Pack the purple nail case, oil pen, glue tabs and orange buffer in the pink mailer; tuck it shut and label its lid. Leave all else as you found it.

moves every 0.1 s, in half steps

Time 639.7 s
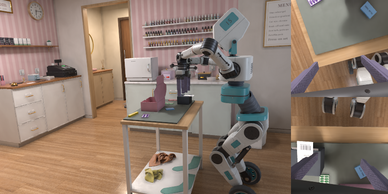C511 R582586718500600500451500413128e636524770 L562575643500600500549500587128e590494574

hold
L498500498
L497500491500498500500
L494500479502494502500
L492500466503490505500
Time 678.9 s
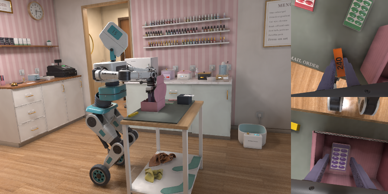C511 R507609709500600500537500593063e459537651 L512613767500600500511500401024e512549843

R500412498500502500500 L502416478500516500500e515458474
R490406490500512500500 L504408464502524500500e520454457
R478418478500528500500 L505414450502530500500e521460441
R459452456500550502500 L508436430500534500500e521466427
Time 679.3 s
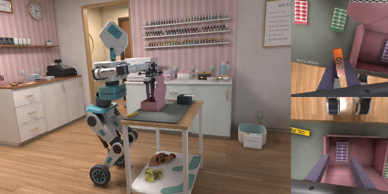C511 R503590705501600500552500586063e456527649 L513593758500600500491500400024e516540834

R441486441500570502500e440490447 L512458413500534500500
R434504435502578500500e429492443 L511478402500532500500
R436508438500580500500e428498447 L511496402498530500500
R438522440500580502500e429512453 L510534423498524500500
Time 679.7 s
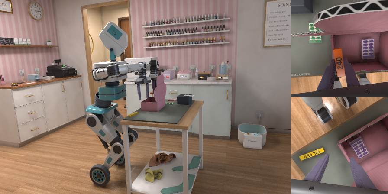C511 R489592691501600500591499542063e441526637 L515590737500600500468500405024e519536813

R441530441500580502500e423516454 L508568446500516500500
R441540443500580502500e425520462 L505592472498508498500
R443546445500580502500e423524466 L501598492
R447548446500578502500e422520472 L500584502498500500500
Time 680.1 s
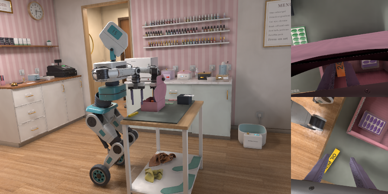C511 R476601679500600500598500482063e423531628 L516610732500600500462500407024e518544807

R450548450500572500500 L500562502
R462536463500556500500 L500540500
R474522475500536502500 L500522500
R488510488500518502500
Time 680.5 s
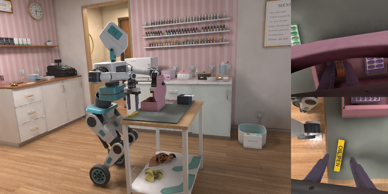C511 R468608671500600500585500447063e410534625 L516617732500600500463500407024e517549807

L502502500
R500500500
L500500500
R500502500500500500483 L500500500500500500507
R500512500
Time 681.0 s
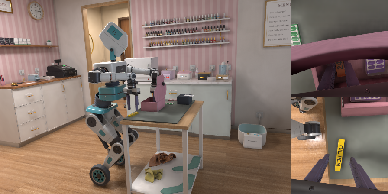C511 R468608671500600500584500446063e410534625 L516617732500600500463500407024e517549807

R500524500
R500536500
R500542500
R502534500
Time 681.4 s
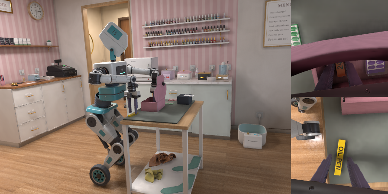C511 R468615671499600500584501446046e411537625 L516617732500600500463500407031e517549807

R500522500
R500512500
R500504500
hold
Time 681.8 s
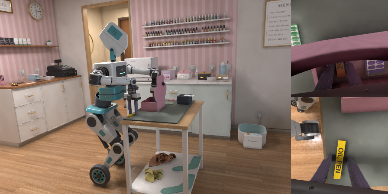C511 R468618671500600500584500446046e411538625 L516617732500600500463500407031e517549807

hold
R500498500500500500472
hold
R500500500
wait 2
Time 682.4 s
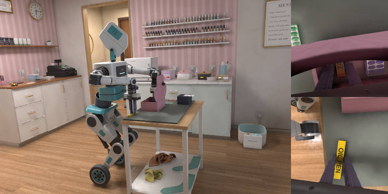C511 R468618671500600500584500446020e411538625 L516617732500600500463500407031e517549807

hold
R500490500 L500490500
R500474500 L500474500
R507450507500490500500 L500446500
